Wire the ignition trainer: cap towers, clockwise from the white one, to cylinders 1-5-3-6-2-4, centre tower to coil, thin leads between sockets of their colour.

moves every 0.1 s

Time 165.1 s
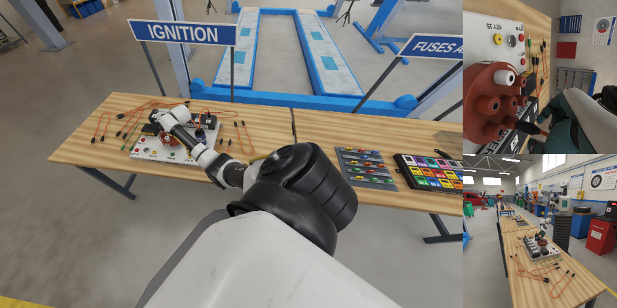C555 R417645406492566575401503487015t515526624i515568625m506544571r490541562l478540558e493615313 E448555

Rr500500502
R500498498m500500502r500500502l501500501
Rm500500502r500500502
Rl500500501
Rr500499501l500499501
R501498498501500501500t500504500i500495500m500500501r500499501
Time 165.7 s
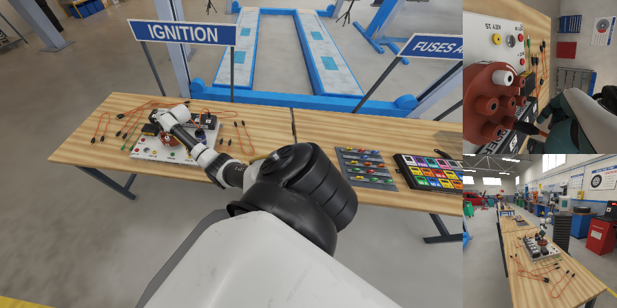C555 R417645406492566575401503487016t515526624i515568625m506544574r490541565l478539559e492615313 E448555

R502498497502499503500
R502498496502499503500i500495500
Rt500503500i500495500
Rt500503500i501495500
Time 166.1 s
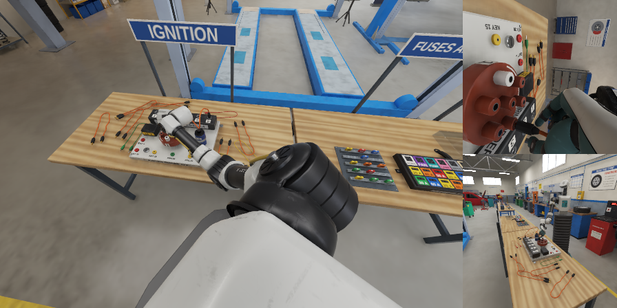C555 R417644406489564576401500486008t515530624i515562626m506544574r490540566l478539560e494616312 E448555

Ri501494500
Rt500503500i501494500
Rt500503501i500499500
R501498499t500503500
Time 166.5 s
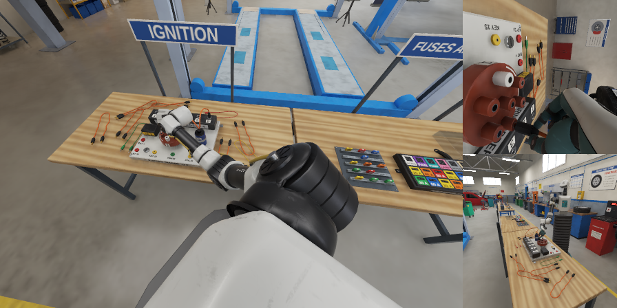C555 R417644406489564576401500486003t515533624i516558626m506544574r490540566l478539560e494616312 E448555

Rt500504500
Ri501493498
Rt501510497i502486496m500499497r500500498l501501498
Rt501512496i502484495m500500497r500500497
Rt501513496m500500497l501501497
Rt501515495i503484494m500500497r500500497
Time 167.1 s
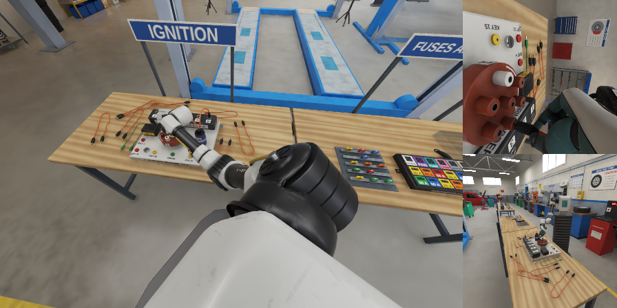C555 R417644406489564576401500486000t515536624i516557626m506544572r490540563l479540558e494616312 E448555

R501500499t501516494i503483493m500500497r500500497l500500498
R500502500m500500497l500500498
R501504499t502517493i504481492m500500497r500500497l500500498
R501507499500500500500t502520492i504478491m500500497l500501498
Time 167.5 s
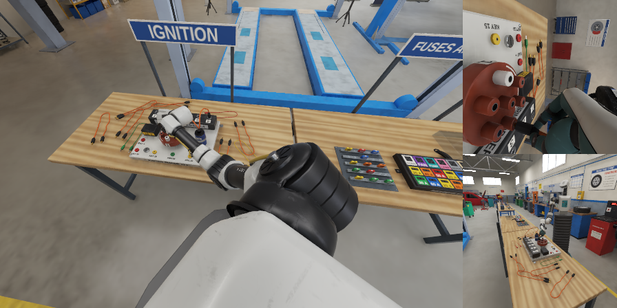C555 R417644406489564576401499486000t515536624i516557626m506544569r490540561l479540555e494616312 E448555

R502509498t503524490i504475488m500500497r500501497l500501498
R503513498t502527489i502472486m500500497l500501498
R503514498t504529487i505469484m500500497r500501498l500501498
R503516498t505532485i507467482m500501498r500501498l500501498
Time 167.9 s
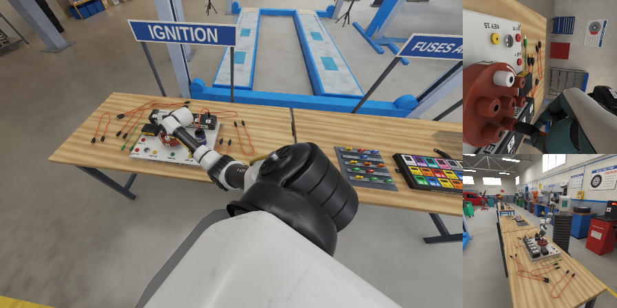C555 R417645407488563577401498486000t513537624i516557626m507544564r490541557l478541552e494617313 E448555

R503518498m500501498
R503520498i507466482r499501499
R504520499
R504520499
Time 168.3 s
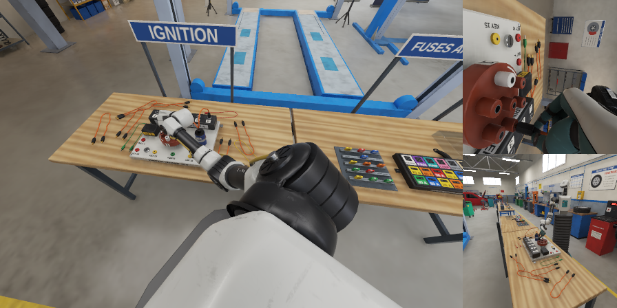C555 R416645407487562578401497486000t512538624i516557626m507545563r490542556l478542551e494617313 E448555

hold
hold
R504520499496501495500
R504517500495501494500
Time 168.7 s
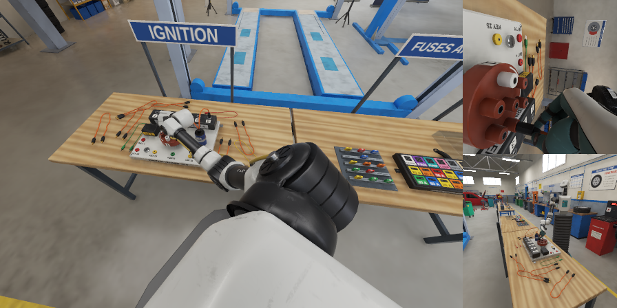C555 R417646407488563577401498487000t513538624i516558626m507545563r490542556l478542551e494617313 E448555

R504519500
R505521500
hold
hold
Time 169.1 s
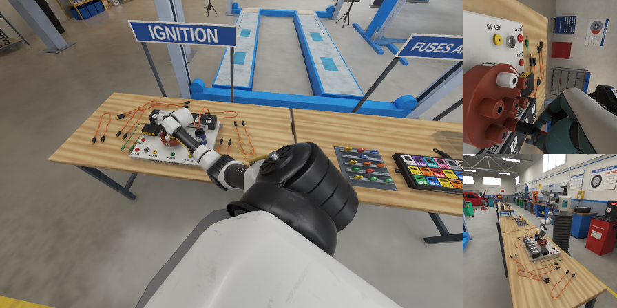C555 R417646407489564576401499487000t513538624i516558626m507545563r490542556l478542551e494616314 E448555

R503509499t506528487i507468484m500500501r500501501
R501499499t504512495i503484493m500500502r500499504l500500502
R500497499t502493500i500504498m500499506r500498508l501498504
Rt501487501i499511499m500499510r500499505l501497507
